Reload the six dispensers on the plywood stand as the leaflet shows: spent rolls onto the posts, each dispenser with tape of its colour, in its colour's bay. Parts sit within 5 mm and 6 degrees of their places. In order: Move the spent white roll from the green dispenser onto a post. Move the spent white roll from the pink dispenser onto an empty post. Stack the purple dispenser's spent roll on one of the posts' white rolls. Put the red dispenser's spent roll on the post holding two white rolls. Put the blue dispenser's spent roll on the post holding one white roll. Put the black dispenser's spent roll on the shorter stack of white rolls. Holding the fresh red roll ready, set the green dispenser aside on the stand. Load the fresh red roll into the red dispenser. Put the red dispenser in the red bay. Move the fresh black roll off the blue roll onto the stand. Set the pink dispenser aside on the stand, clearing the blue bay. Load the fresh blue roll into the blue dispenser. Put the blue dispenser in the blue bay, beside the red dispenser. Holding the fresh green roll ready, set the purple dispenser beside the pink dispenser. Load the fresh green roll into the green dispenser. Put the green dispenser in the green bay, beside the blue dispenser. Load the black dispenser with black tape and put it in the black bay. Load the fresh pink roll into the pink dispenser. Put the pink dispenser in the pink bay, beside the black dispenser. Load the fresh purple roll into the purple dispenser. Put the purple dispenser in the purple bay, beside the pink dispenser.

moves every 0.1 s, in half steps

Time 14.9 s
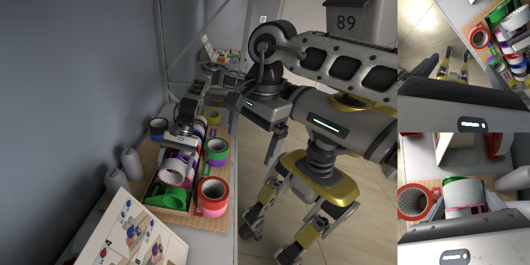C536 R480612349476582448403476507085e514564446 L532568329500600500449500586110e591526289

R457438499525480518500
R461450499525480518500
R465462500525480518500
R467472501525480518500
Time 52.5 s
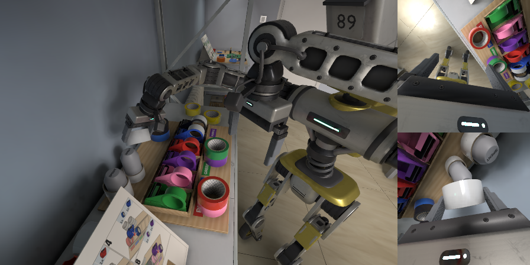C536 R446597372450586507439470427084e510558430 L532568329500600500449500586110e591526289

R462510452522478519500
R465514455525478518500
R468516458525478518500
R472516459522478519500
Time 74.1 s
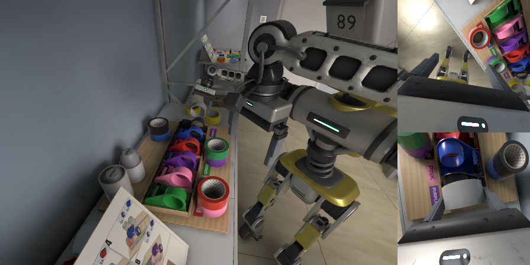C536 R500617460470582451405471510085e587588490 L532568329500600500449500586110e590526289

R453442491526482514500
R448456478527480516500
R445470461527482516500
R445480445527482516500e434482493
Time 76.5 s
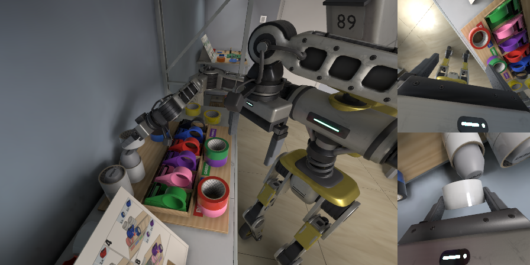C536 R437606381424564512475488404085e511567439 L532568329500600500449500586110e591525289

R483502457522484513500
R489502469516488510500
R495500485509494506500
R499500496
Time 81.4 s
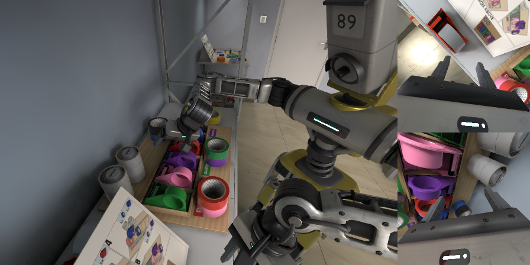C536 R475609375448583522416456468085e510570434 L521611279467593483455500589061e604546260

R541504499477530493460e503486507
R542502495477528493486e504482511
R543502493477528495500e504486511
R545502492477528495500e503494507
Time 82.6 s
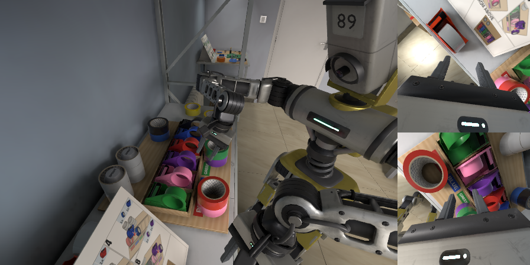C536 R509610364468595499417473548040e510570433 L521611279467593483455500589061e604545260

R551508446477528493500e491504459
R541510435477528493500e493502449
R534514430477528493500
R524518421477528495500
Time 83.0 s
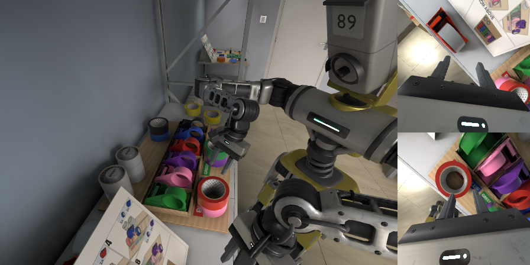C536 R519613350472595489429487569040e508572422 L521612279467593483455500589061e604546260

R513518415477526495500
R509518430482520496500
R504512454488512497500
R501506476494506499500
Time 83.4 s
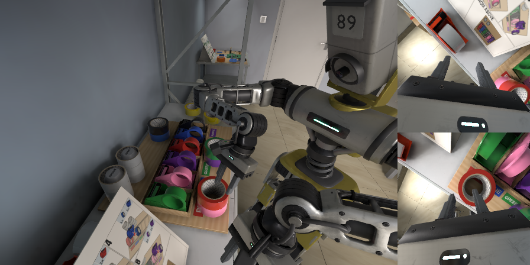C536 R521616335472594481440499580040e508575411 L521611279467593483455500589061e604546260

R499502487496502499500
hold
hold
R500500500
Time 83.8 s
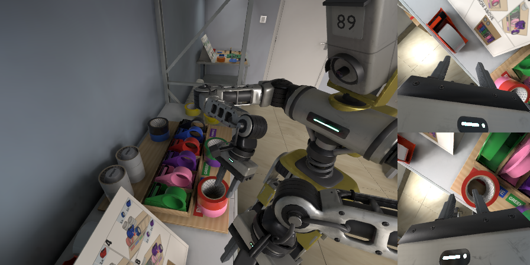C536 R521616334473594480441500581040e508576410 L521611279467593483455500589061e604546260

hold
hold
R500512500
R500528500
R500542500500502500500
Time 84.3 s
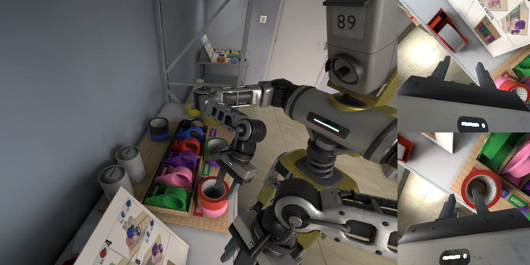C536 R521620334473594480441500581040e508577410 L521611279467593483455500589061e604546260

R500548500
R500542500
R500528500
R500516500
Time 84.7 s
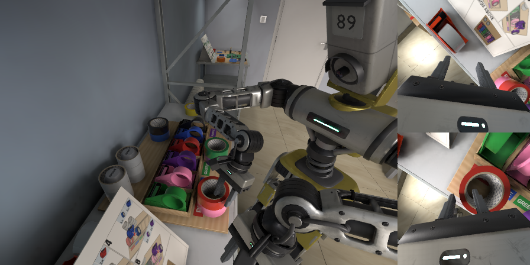C536 R521628333472594480442500581040e508582411 L521611279467593483455500589061e604546260

hold
hold
R500500500500500500460
hold
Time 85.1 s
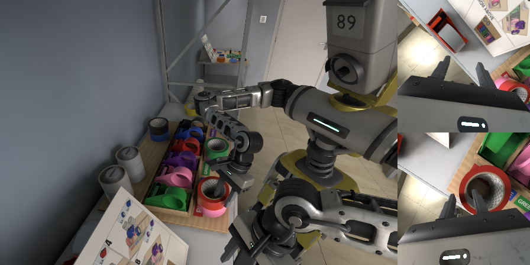C536 R521629333472594480442500581023e508582411 L521611279467593483455500589061e604546260

hold
hold
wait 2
R500482502
R497462503498498502500e496474509
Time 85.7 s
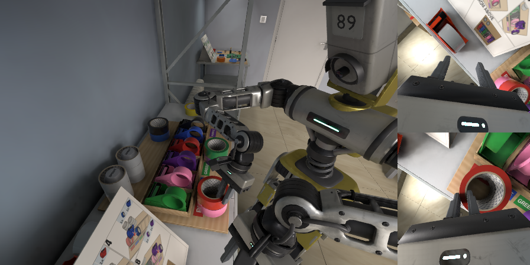C536 R521627334473594480442500581017e508582411 L521611279467593483455500589061e604546260

R493448511489490502500
R489444520479482501500
R486446528473480502500
R489450532473478502500
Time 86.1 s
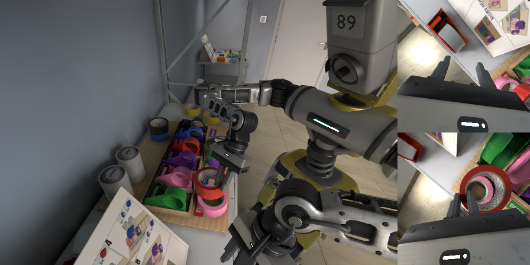C536 R519616338474590464433511573017e508578424 L521611279467593483455500589061e604546260

R497452540473478502500
R504452548471478502500
R509452559471478502500
R515452569473478502500
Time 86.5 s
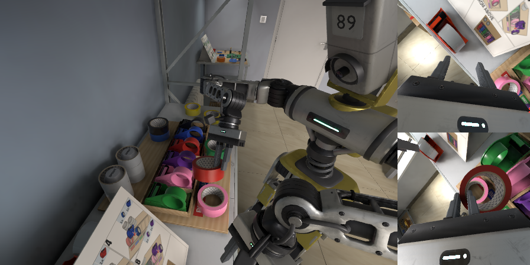C536 R519605348482579441421524557017e516577450 L521611279467593483455500589061e604546260

R522452577473478500500
R527450582473478500500
R528450584473478502500
R529450582473478502500
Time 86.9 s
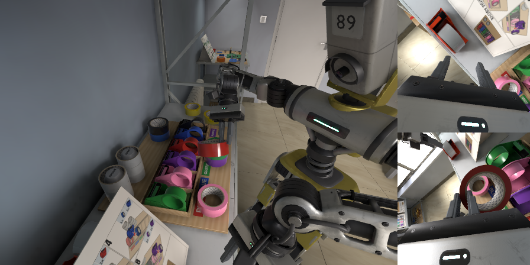C536 R525594366493564424413533536017e540572478 L521611279467593483455500589061e604546260

R525450579473480500500
R523454573473482500500e625498547
R516464555479486501500
R510474537485488501500
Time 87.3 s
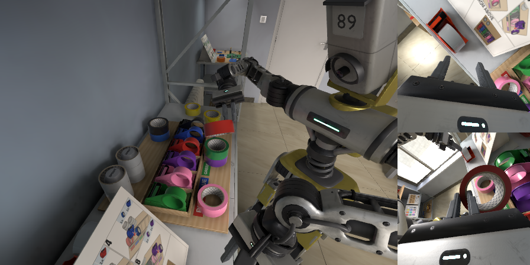C536 R530584382502549413409537518017e567569490 L521611279467593483455500589061e604546260

R506488518
R501496504498498500500
R500500500
R500500500
B500500499
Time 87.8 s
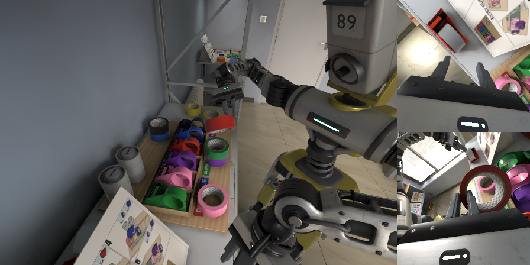C536 R531583384505546411409538514017e570571490 L521611279467593483455500589061e604546260

B500500493
B500500482
B500500469
R500500502 L498498502 B500500457
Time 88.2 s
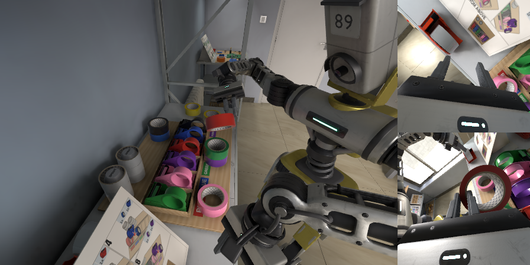C536 R532583389501546411409538519017e576571493 L516611284466593485460500591061e598546261

B500500447
L500500502 B500500438
R502498502 B500500432
L500500502 B500500428
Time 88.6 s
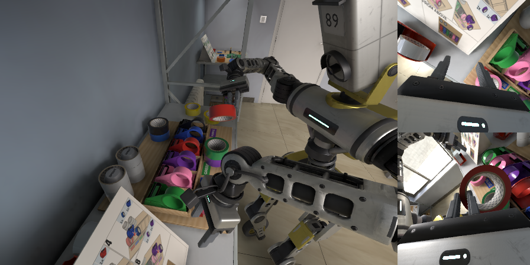C536 R536583405484546413415538536017e599571499 L501611305464593491477500597061e577546268

B500500427
R500500500 B500500428
B500500431
B500500436
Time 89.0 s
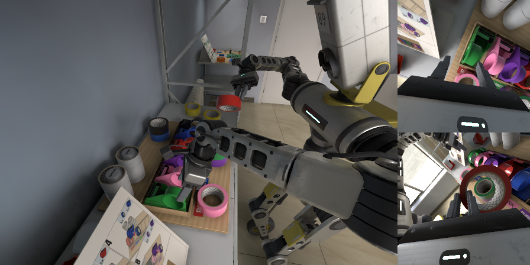C536 R545583424465546418425538554017e627571501 L488611334463593500499500600061e555546281

B500500444
B500500453
L500500498 B500500464
R498498498 B500500477
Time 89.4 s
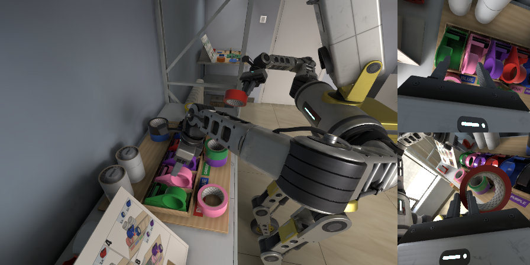C536 R553583435453546425433538564017e646571498 L484611355463593505514500599061e541546292

L500500498 B500500490
R498500498 L501500496
hold
hold
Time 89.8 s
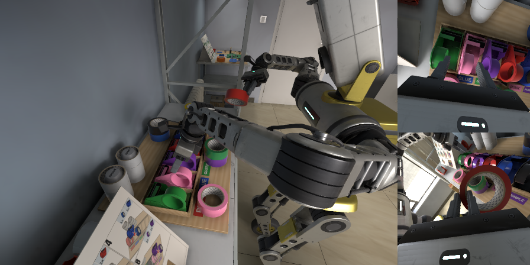C536 R554583435452546425435538565017e648571498 L484611356463593506516500599061e540546292

hold
L492506492
L482514480
L471524467
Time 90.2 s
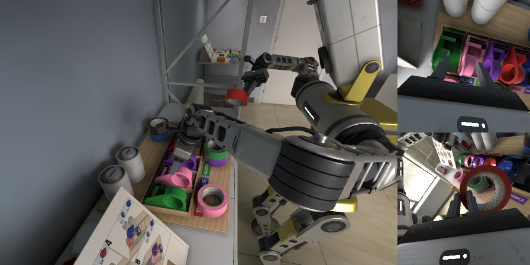C536 R554583436452546425435538565017e648571498 L482613354463593506516500599061e540547292

L460530458
L456530457
L458530458
L470522469
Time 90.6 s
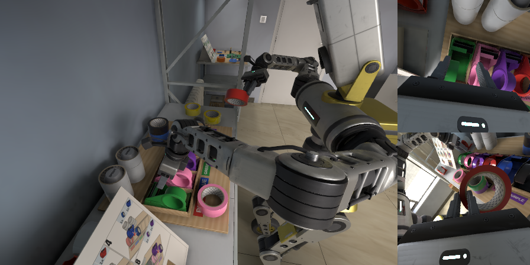C536 R554583436452546425435538565017e648571498 L472619345463593506516500599061e539553289

L482512482
L490506490
L495502495
hold
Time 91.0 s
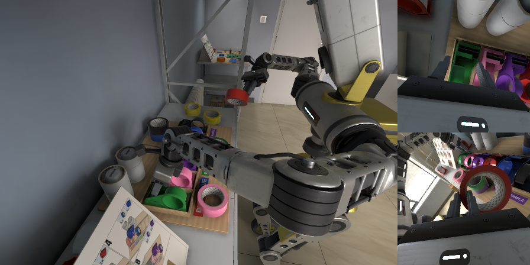C536 R554583436452546425435538565017e648571498 L470621342463593506516500599061e539554288

hold
L496512501
L491524502e493506511
L487534503
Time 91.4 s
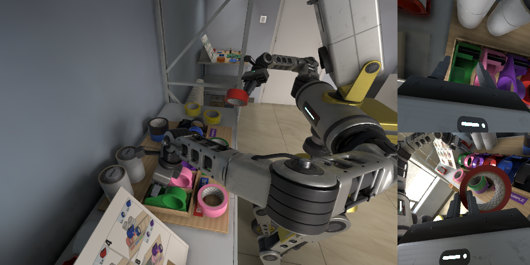C536 R554583436452546425435538566017e648571498 L469624342463593506516500599061e538555289

L483538504
L483540502
L485538503
L489528502
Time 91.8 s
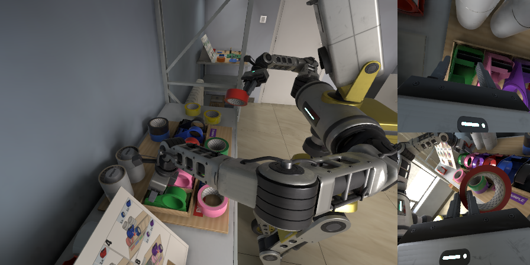C536 R554583436452546425435538565017e648571498 L465633343463593506516500599061e535560293

L492518500
L496510501
hold
hold
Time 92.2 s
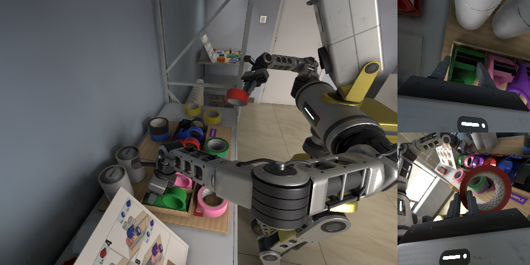C536 R554583436452546425435538565017e648571498 L464635343463593506516500599061e535562294

L500500500500500500469
hold
hold
hold
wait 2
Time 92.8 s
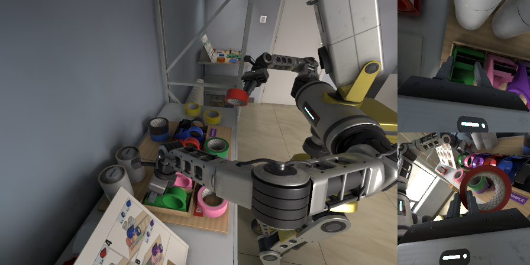C536 R554583436452546425435538565017e648571498 L464635343463593506516500599049e535562294

L500484500
L502466500
L506448499e508470494
L513440495e513464487
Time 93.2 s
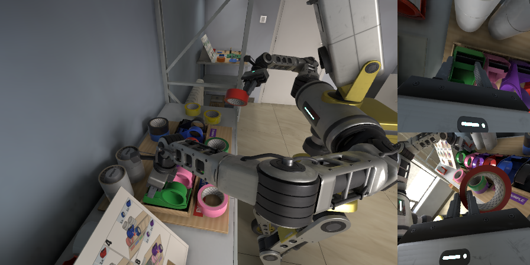C536 R554583436452546425435538565017e648571498 L465627343463593506516500599049e536558293

L536432488e525458469
L557430482
L570428481
L576430482
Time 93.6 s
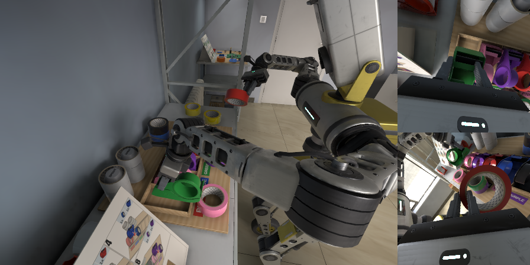C536 R554583436452546425435538565017e648571498 L478611340462592506516500599049e543550283

L580438491
L587448505e540470468
L592462521e531470480
L593476531e523474491
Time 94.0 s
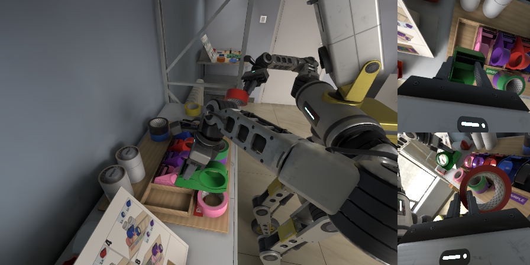C536 R554583436452546425435538565017e648571498 L494602341462592506516500599049e552543276

L593490541e512478503
L591502549e500478516
L581518559e484478533
L565536566e470482553
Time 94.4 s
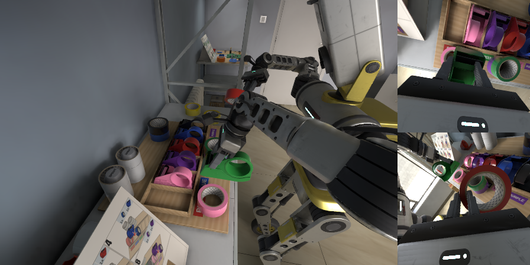C536 R554583435452546425435538565017e648570498 L514602351463593506516500599049e552538279

L535558565e456496566
L509574561e449514571
L489576557e450528567
L479570549e458532560
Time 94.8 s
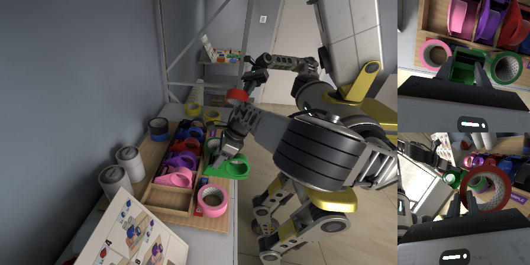C536 R554583436452546425435538566017e648571498 L517619366463593505516500599049e542540295

L480554534e471524545
L487534522e482520525
L494516509e491512512
L498504502
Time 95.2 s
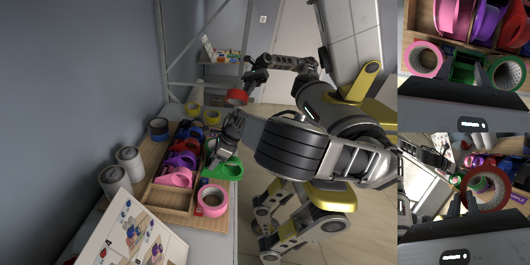C536 R554583436452546425435538565017e648570498 L514625370463593506516500599049e537544302

hold
hold
L500510500
L500520500
L500524500
